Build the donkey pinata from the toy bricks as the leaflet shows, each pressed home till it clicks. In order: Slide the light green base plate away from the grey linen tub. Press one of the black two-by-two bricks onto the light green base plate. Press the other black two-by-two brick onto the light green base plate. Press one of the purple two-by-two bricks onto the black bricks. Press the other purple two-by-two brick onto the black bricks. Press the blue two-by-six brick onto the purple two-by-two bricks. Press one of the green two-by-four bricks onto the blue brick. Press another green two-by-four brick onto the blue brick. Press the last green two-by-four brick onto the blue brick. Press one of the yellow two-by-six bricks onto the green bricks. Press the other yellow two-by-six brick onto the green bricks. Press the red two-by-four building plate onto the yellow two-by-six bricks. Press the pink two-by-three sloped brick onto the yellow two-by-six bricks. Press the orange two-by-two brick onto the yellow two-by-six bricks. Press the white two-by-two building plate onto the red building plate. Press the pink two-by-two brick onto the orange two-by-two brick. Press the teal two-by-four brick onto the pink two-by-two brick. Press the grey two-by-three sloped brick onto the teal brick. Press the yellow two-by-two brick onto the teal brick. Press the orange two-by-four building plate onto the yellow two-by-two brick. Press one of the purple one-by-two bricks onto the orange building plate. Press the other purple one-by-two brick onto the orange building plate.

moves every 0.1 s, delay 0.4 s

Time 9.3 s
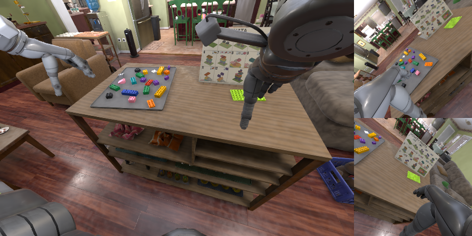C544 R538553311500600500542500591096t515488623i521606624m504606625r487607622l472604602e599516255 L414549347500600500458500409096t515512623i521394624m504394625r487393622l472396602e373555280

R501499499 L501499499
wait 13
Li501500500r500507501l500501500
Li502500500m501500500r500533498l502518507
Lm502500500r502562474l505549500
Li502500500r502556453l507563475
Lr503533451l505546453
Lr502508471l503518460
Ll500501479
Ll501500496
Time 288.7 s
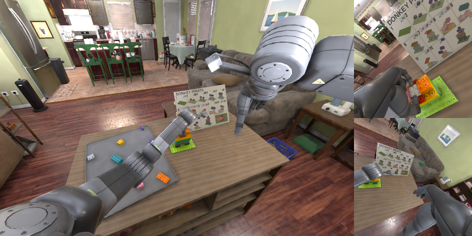C536 R546559330500600500543500591096t515488623i521606624m504606625r487607622l472604602e602524266 L506638401500600500535500406016t516476609i518435610m506455563r490457556l478459551e463608320

Lt501487495i503515492
L499500499t499500500i500501500
Lt500501500i500499500
L500499499t499502500i499498500
L500498498t499503500i499497500
L500495498t499504500i499496500
L500490499t498508499i498490499m500501504r500500503l500500502
L500484499t499506499i498491498m500502507r500501504l500501503
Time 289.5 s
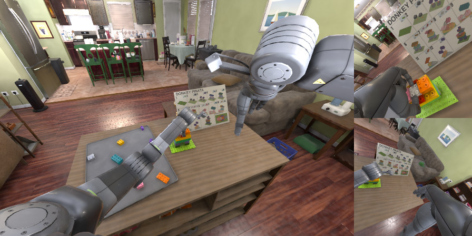C536 R546559330500600500542500591096t515488623i521606624m504606625r487607622l472604602e602524266 L506638401500600500535500406017t516477609i518435610m506455563r490457556l478459551e463608320

L500481499t501502498m500502507r500502507l501502506
L500482499i500498499m500501507
L500488499t501498499r500500504l500500503
Lm500500503r500500502l500500502
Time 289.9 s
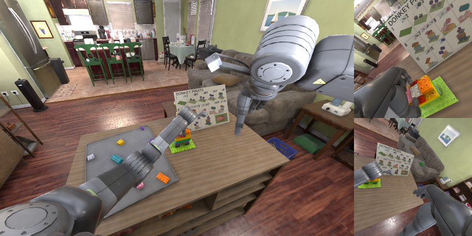C536 R546559330500600500543500591096t515488623i521606624m504606625r487607622l472604602e602524265 L506636401500600500535500406026t515483608i517428609m506455565r490458557l478459552e463608320

L500498499r500500502l500500502
hold
Lm500500501r500500502
Lt501500501i500499502
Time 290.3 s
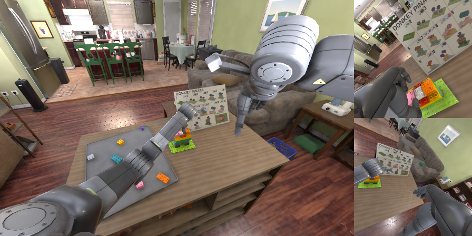C536 R546559330500600500542500591096t515488623i521606624m504606625r487607622l472604602e602524265 L506631401500600500535500406028t516483607i516424608m506457573r490459563l478460557e463606321

Lt502504508i500493510m500499512
Lt501514515i502482516m499485535
Lt498524515i504477514m499463547l500500501
Lt499525509i507480506m500442538
Lt499516503m501455518
Lt500506499i504496499m501472502
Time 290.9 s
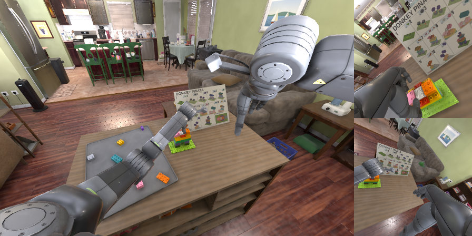C536 R546559330500600500542500591096t515488623i521606624m504606625r487607622l472604602e602524265 L506630401500600500535500406032t517485611i516419615m506457581r490459566l478461559e464606321

Lt499502499m501488499
hold
hold
hold
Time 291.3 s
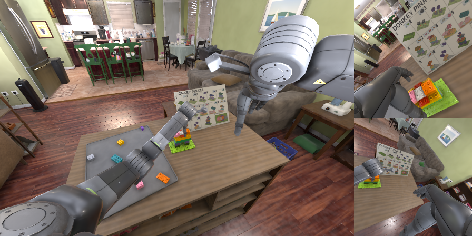C536 R546559330500600500542500591096t515488623i521606624m504606625r487607622l472604602e602524265 L506631401500600500535500406096t516511623i523396625m506403626r490459566l478461560e464606321

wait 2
L499491497501502500500t500492502i500506501m500503500
L496483494501503500500t500486502i500512501m500508500
L489479485500508500500t500483501i500515501m500512500
L481482475500514500500t500487500i500513500m500512500
